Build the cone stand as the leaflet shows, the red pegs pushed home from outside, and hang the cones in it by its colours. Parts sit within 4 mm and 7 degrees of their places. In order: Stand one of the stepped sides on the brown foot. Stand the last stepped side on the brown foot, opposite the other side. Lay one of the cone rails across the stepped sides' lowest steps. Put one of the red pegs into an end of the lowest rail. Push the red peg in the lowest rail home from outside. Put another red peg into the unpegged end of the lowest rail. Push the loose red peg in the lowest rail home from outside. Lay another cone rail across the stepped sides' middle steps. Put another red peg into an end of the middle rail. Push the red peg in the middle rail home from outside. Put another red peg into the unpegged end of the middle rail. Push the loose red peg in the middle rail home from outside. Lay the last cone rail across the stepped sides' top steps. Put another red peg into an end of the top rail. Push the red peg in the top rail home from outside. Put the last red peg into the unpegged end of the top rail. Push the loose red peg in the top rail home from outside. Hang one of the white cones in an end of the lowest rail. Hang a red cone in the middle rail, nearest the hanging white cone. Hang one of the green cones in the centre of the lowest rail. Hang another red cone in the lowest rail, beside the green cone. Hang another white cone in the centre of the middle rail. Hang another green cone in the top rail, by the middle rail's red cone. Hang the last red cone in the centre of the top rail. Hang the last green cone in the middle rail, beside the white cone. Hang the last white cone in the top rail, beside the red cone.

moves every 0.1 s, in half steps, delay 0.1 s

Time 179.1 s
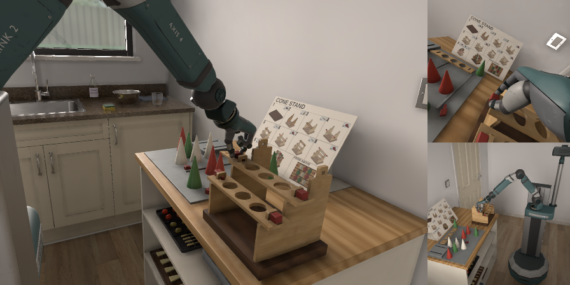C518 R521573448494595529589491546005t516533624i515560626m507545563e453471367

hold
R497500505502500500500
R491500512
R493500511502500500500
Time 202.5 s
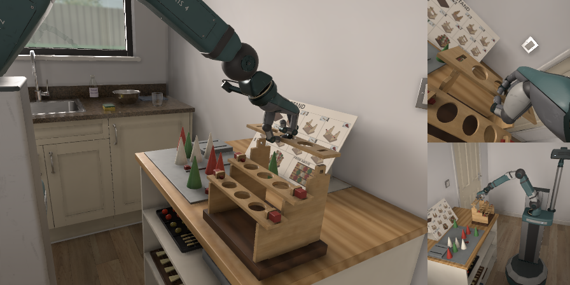C518 R545558425511599505590488541000t518537606i519553608m507545563e445466376

R503512497507504489500
R501520496507502489500
R500524498504502493500
R500518500
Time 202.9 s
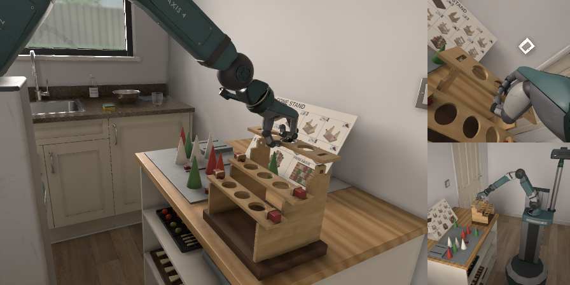C518 R546561425517598509590481539000t518537606i519553608m507545563e445466376

hold
R500500500
hold
hold
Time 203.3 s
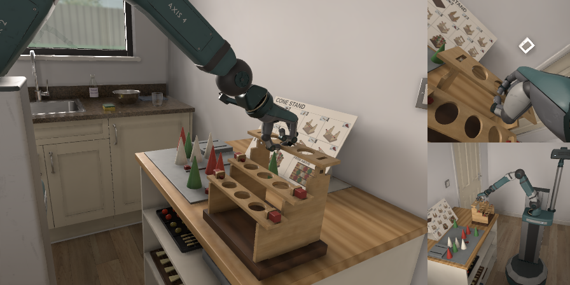C518 R546562425518598509590480538000t518537606i519553608m507545563e446467376

R500504500500500502500
R500510500
R500514500500500502500
R500518500
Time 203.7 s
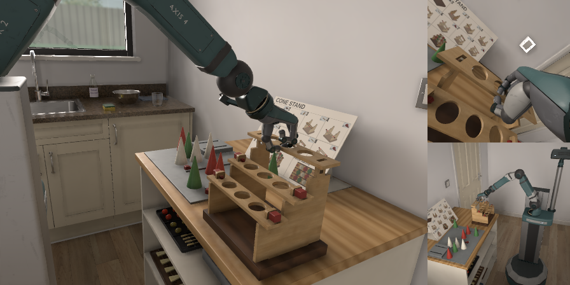C518 R546564425517598509590481538000t518537606i519553608m507545563e446467376

R500520500
R500522500
R500524500
R500524500
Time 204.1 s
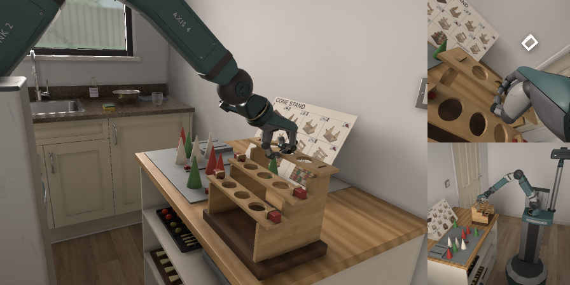C518 R546568425517598509590481538000t518537606i519553608m507545563e448469377

R500514500
hold
hold
R500500500t502507496i501492495
Rt500502499i500497499
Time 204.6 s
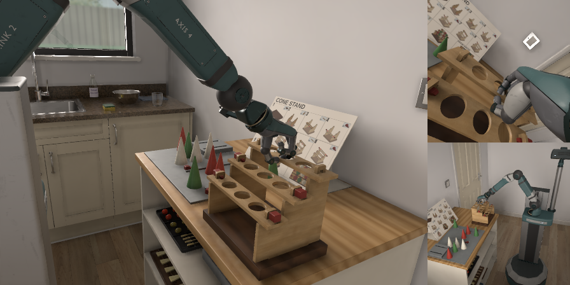C518 R546571425516598509590481538000t518537606i519553608m507545563e450470378

Rt500499500i500501500
Rt500497501i500503500
Rt500495501i500505500
Rt500493499i499511499m500499505
